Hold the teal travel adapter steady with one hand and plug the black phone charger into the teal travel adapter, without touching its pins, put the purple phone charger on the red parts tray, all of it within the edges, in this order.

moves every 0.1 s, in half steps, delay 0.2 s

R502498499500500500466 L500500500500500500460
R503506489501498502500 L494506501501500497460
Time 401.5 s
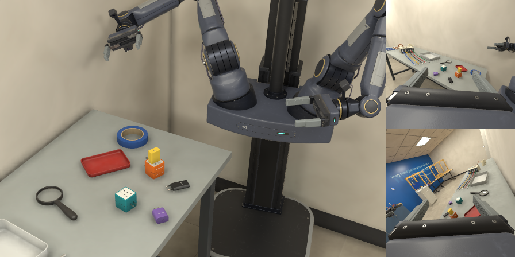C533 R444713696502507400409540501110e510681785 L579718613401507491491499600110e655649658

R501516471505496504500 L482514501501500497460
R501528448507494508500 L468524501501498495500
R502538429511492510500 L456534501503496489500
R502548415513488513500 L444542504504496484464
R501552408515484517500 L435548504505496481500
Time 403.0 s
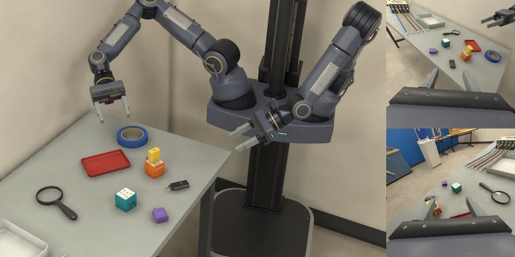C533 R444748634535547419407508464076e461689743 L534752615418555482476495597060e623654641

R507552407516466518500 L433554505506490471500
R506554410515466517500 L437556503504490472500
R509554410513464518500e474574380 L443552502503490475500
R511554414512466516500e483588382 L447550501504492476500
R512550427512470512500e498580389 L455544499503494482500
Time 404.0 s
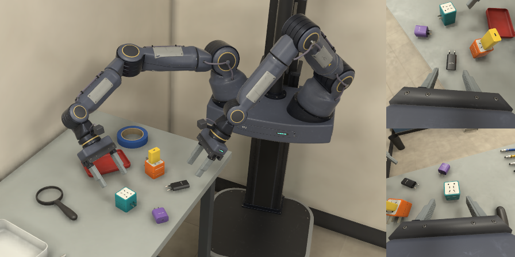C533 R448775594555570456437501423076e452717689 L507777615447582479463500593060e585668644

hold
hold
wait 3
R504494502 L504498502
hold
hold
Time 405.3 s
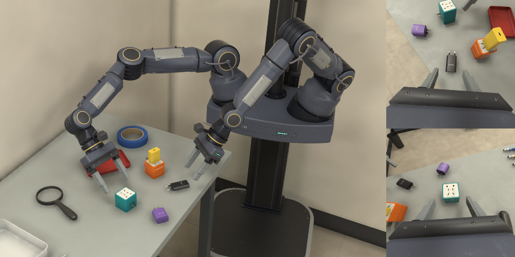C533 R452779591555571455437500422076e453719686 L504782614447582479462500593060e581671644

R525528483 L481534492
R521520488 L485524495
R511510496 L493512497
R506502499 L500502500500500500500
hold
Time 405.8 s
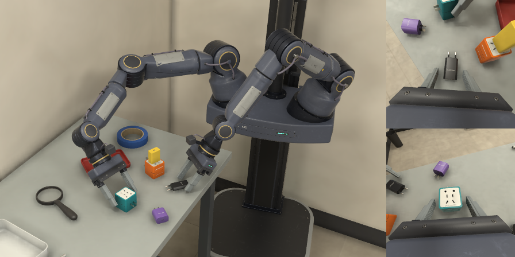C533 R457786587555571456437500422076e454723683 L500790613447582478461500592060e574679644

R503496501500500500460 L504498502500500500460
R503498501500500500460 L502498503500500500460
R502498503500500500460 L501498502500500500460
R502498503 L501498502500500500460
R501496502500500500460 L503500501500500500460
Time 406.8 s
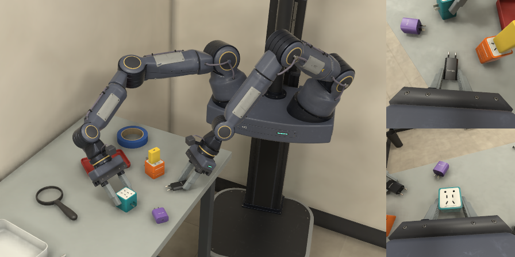C533 R457786587555571455437499422050e454723683 L500790613447582478461500592033e575679643

L501470502
L503456501
L503452501
L503458501
L503474501
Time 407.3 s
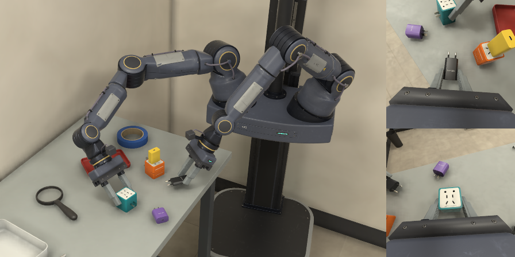C533 R457786587555571455437500422050e454723683 L499782613447582478461500592033e579674643

hold
hold
L503496501
hold
R502494503500498500500 L501496502501498502500
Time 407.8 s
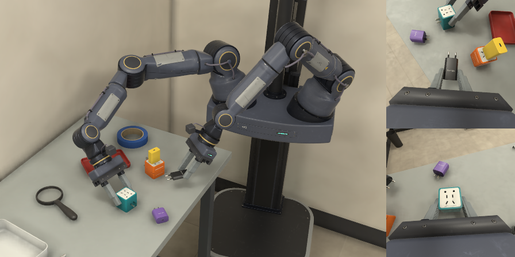C533 R457786587555571455437500422050e454723683 L499779613447582478461500592033e581672643

R503478510501492502500 L499484503508490505500
R506460517501484502500 L497470502518480510500e527498479
R514458538501472502500 L493460500528470516500e538502466
R518470557501462502500 L486460497536462518500e539508460
R519488566500458500500 L480460498539460518500e534514459
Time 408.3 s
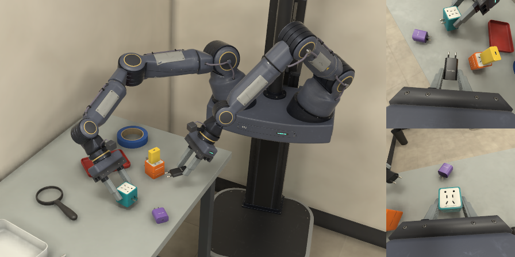C533 R458780591559572463447499415050e454720683 L498774612445581480450486585033e586672639

R518504564499460498500 L477464497541460517500e527518460
R516520553501466497500 L475468497544458518500e523526461
R514530538501476497500 L475470497544458518500e521530462
R511530522499488498500 L474472495544460515500e518534464
R503522510500496500500 L474474495545462513500e513536467
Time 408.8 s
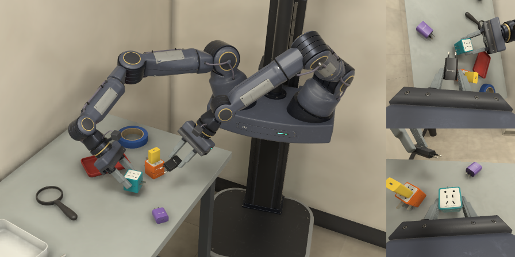C533 R461783605568571483476500403050e453722685 L492765611438577489428449548033e593676630

R502512503 L473476498545462513500e507538470
L472478496545462513500e506540471
L472480496547462512500e502540476
L474482495548462511500e498538480
L472482496547464509500e496542481
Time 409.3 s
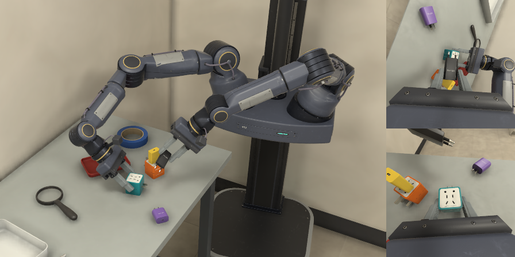C533 R462786606569571484478500403050e454723685 L484759610432573498427432495033e595685622

L471482494549464508500e495548480
L471484494549464508500e491550482
L472486496551464507500e491550485
L474490495550466505500e486552488
L474492495551468504500e484548493
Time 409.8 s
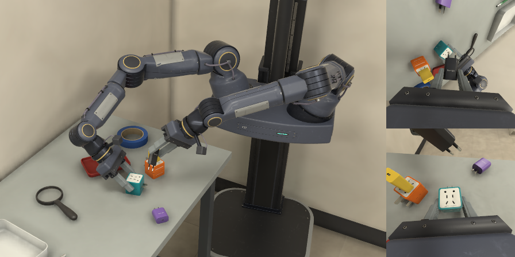C533 R462786606569571484478500403050e454723685 L475755608426567506442442442033e594697618

L474496495553468503500e479550496
L474498495553468503500e476548498
L477504497549470501500e478552499
L480510498547474500500e480550502
L485520498539478500500e483550503
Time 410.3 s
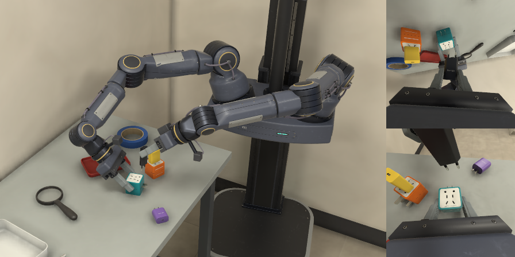C533 R462786606569571484478500403050e453723685 L468755606422561515466479409033e589709617

L490526499528486500500e486544504
L496530500514492501500e489538502
L501526502
L504514502
hold
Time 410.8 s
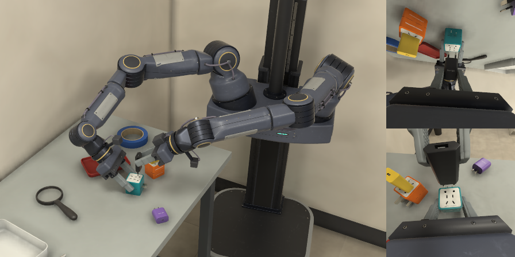C533 R462786606569571484478500403050e453724685 L465762606420557519477500403033e587719617

L501500502
hold
hold
L502500503502500499500
L500506504
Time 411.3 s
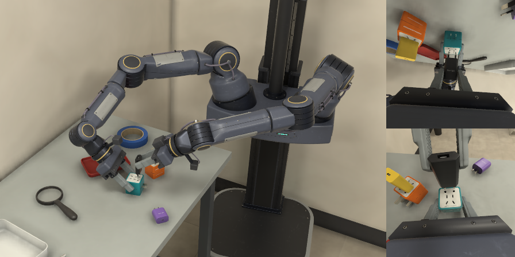C533 R462786606569571484478500403050e453724685 L465763606420558519477500403033e587720617

L500510504
L501512502
L503512501
L503514501
L504516502
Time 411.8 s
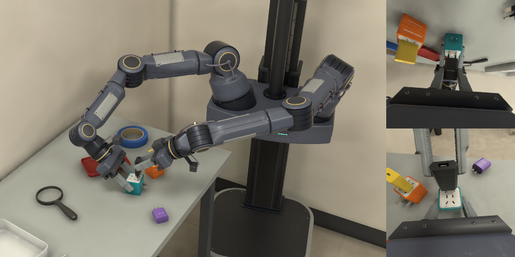C533 R462786606569571484478500403050e453724685 L464766606421558519477501403033e586722617

L504518502
L502526503
L502528503
L502528503
L502532503
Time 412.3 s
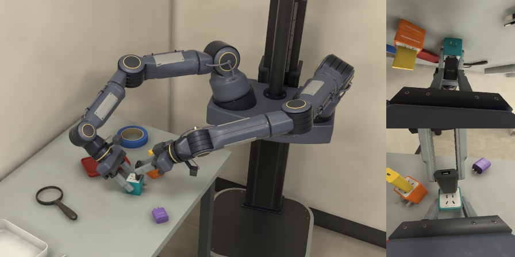C533 R462786606569571484478500403050e454724685 L465769606420557519477500403033e586724617

L502526503
hold
L502516503
L502508503
L502498503
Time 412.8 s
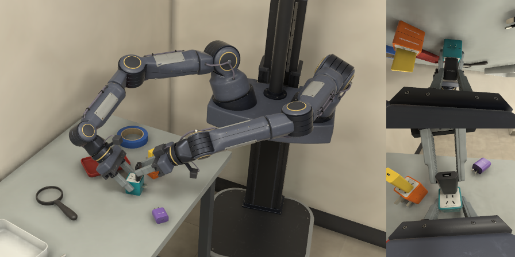C533 R462786606569571484477500403050e454724684 L465770606419556519477501403033e586726617

L502492503
L502490503
hold
R501500502
hold
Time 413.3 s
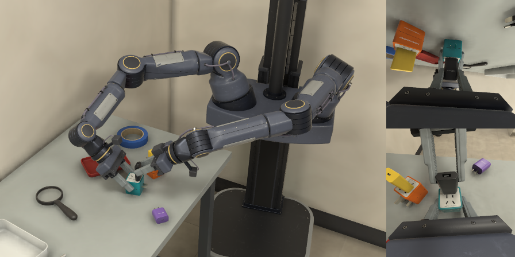C533 R462786606570570484478500403050e453724685 L464770606421558519477501403033e586724618

R501502502
L505496504
R501502502499500503522 L504498502501500502522
L504500502
L504498502
R503500501
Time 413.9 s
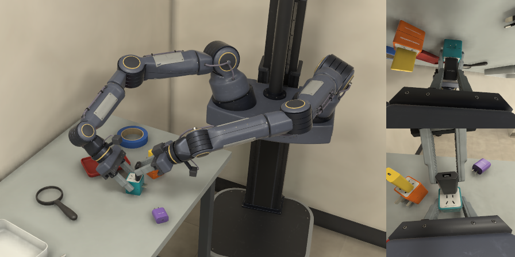C533 R462786606569570484478499402050e453724685 L464770606420558518478500403037e586724617

hold
hold
R499494503 L505496501
R487480506 L520484498
R472460508498500501503 L538470493
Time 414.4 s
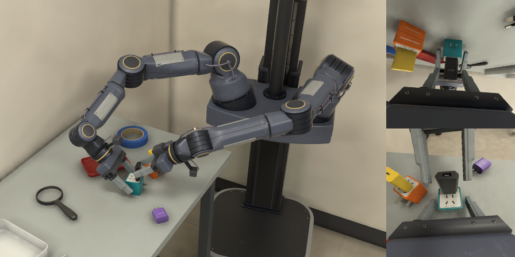C533 R461786606569571484478499402072e453724685 L465769606420558519477501403055e586724617

R466434509493496504500 L556454488
R467418508486492508500 L568446485
R480410502474486515500 L579444483
R493412497463482520500 L585446482
R506420494459478525500 L591448480
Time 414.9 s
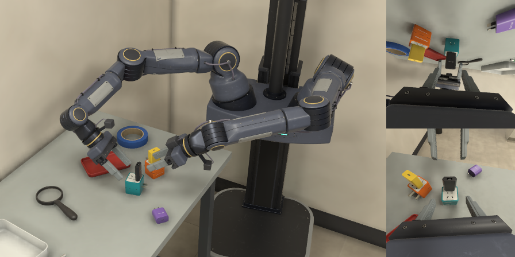C533 R453769608565573480484488402075e453715688 L479758602420558518478500403055e602715610

R514436492460476526500 L591450480
R521450488461476528500 L588456480
R522458487462476530500 L584460480
R524466486463474532500e501468529 L571464483
R526472485466474532500 L562468486
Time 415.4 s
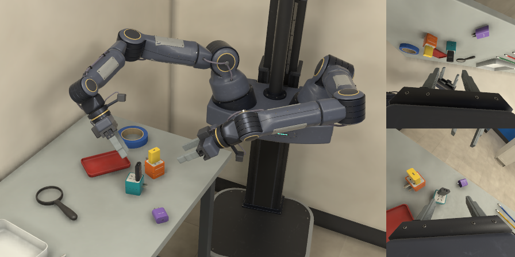C533 R457753605552578465512453413075e452703700 L502746597420558518478500402055e625706607

R528478485467474534500 L548474490
R530482484467474534500 L538482493
R532488483470476535500 L521488497
R532492483471476536500
R534496482473474540500
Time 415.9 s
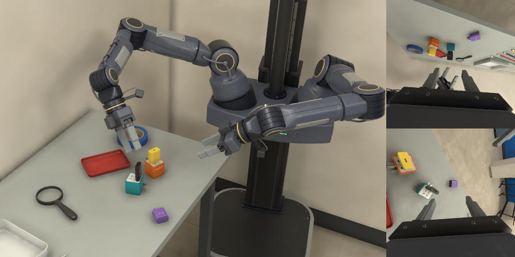C533 R464748600537579452548439437075e452697706 L514740594420558519477501403055e635703608

R533502480475474541500
R536508478475474541500
R536512478478476541500
R536518478479476543500
R533524478482476544500
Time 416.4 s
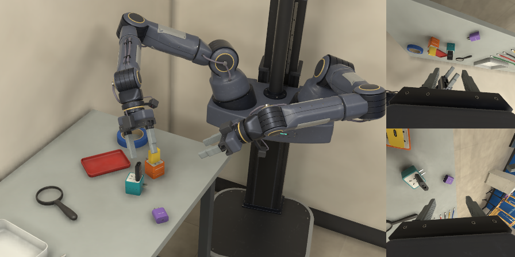C533 R472750594521577440581452466075e454693707 L513740594420558519477501403055e635703608

R534534475483476545500
R536542474486476546500e513490455
R533558473486478543500e497530453
R529570471489480539500e483576452
R523572472491486528500e476604461
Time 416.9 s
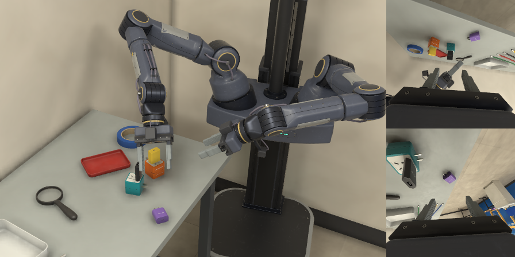C533 R481761587504573432599486491075e456692698 L514740594420558519477501403055e635703608

R514564477496494516500e479608473
R504552484
R502542487
R503522493
hold
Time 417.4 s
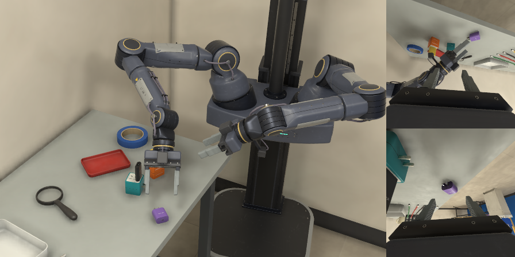C533 R484777581499571429600500498075e452713691 L513740594420558519477501403055e635703608

hold
hold
R501482506
R502466511
R501470513498502501500
R500486512498504501500
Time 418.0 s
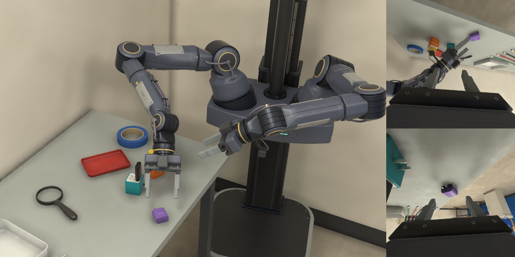C533 R484776581499571429600500498075e452712691 L513740594420558519477501403055e635703608

R499514498
R502536485 L503498501
R502544476
R502542473
R500538472
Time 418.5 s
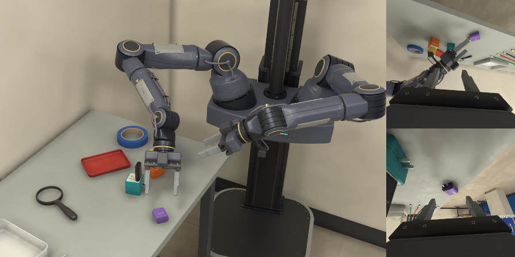C533 R484779581497570429600500496075e452716689 L514740594420558519477501403055e635703608

R501536471
R501528474
R500520481
hold
R502502499
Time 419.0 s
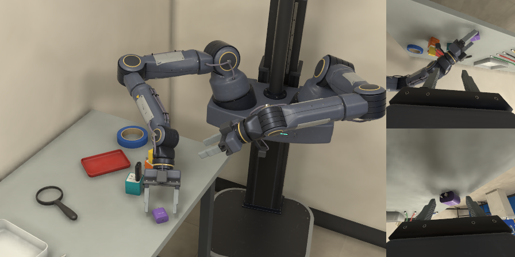C533 R484788573497570429600500496075e454724683 L514740594420558519477501403055e635703608

hold
R501498502500500500460
R501498502500500500460
R501498502500500500460
hold
R501496502500500500460
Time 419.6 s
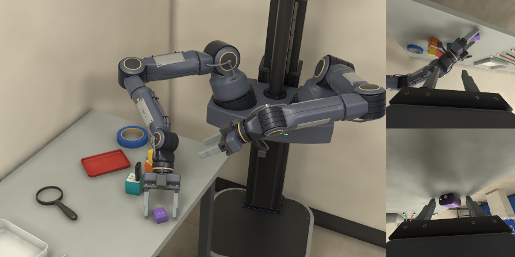C533 R483789572497570429600500496072e454725683 L514740594420558519477501403055e635703608

R501496502500500500460
R503498501500500500490
R503498501500500500490
R501496502500500500490
R501482502
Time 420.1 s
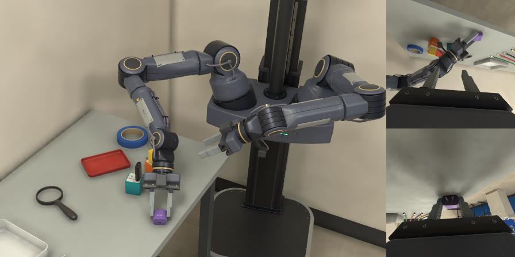C533 R483789572498570429600500496039e454725683 L514740594420558519477501403055e635703608

R501468502
R503456501
R503450501
R503458501
R503474501
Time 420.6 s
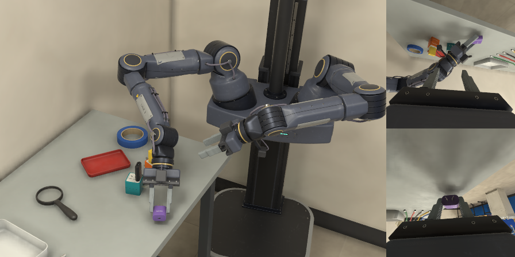C533 R483782572497570429600500496039e454719683 L514740594420558519477501403055e635703608

R503488501
hold
hold
R499474503500504500500e499496503
R495452508503510501500e501484502
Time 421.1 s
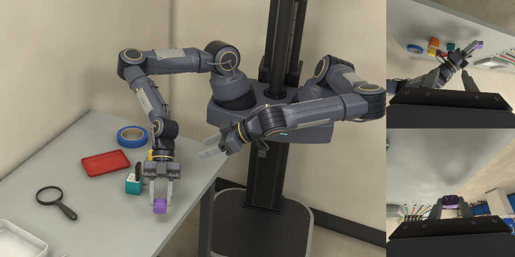C533 R483778572498571429600500496039e454717684 L514740594420558519477501403055e635703608

R486434520504518500500
R476426533504524500500
R460430554504530500500
R447438571506538499500
R440454583506540499500
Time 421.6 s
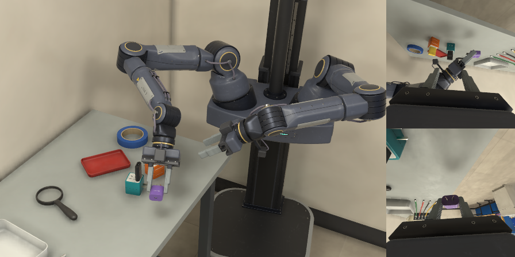C533 R479763577488573432598500482039e454707689 L514740594420558519477501403055e635703608

R434466589504542500500
R432482592501542502500
R430494596501542502500
R430504596499540503500
R431514595499540503500
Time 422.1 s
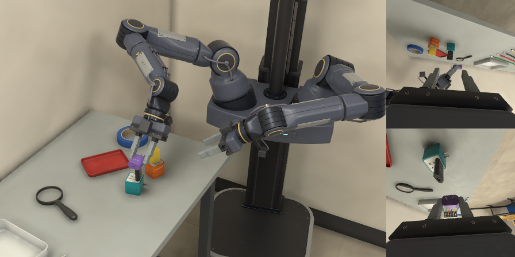C533 R462754600464575444585500447039e453695706 L514740594420558519477501403055e635703608

R433524594498540504500
R435534593496540505500
R441544585496536505500e496514540
R449556578496532505500e494526532
R457562564497526507500
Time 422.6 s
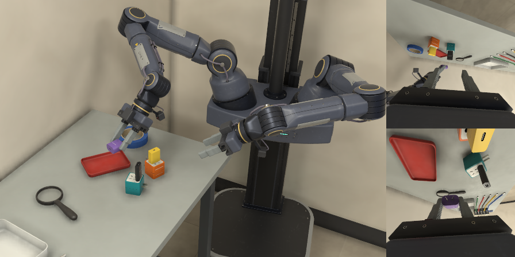C533 R443761625444572459560501420039e453695721 L514740594420558519477501403055e635703608

R465568551497522507500
R480564533498514504500
R489562521
R496552509
R502544503
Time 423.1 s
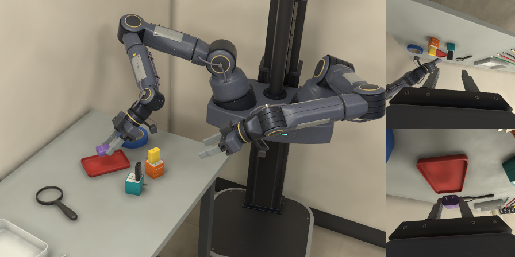C533 R434778638434569469543500410039e450707725 L513740594420558519477501403055e635703608

R504532502e495524496
R503522501e496514498
Re498508497
R503502501
hold
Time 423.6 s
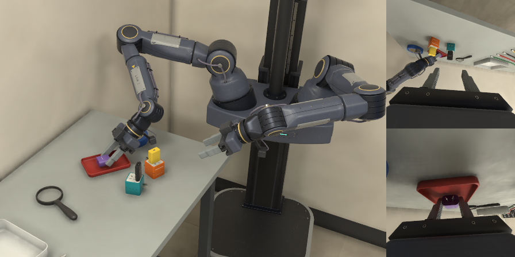C533 R433788639434569469544500410039e449714724 L514740594420558519477501403055e635703608

hold
R501500502500500500518
hold
hold
hold
hold
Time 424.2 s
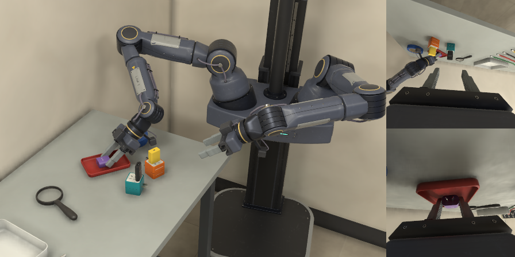C533 R433788639434569469543501410055e449714724 L514740594420558519477501403055e635704608

hold
R504492502
R513476506
R523454512498500501540
R534434517498500501540e511446510
R541424522500500500540
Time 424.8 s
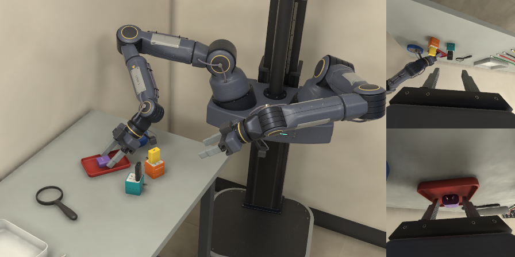C533 R435785640434569469543500410057e449711725 L513740594420558519477501403055e635703608

R544426523500500500540
R543432521500500500539
R536444518
R530456515
R517474509
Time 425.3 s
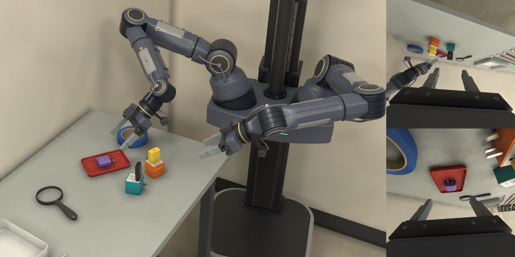C533 R445767645434568468544500410097e454695729 L514740594420558519477501403055e635703608

R507490503
hold
hold
hold
hold
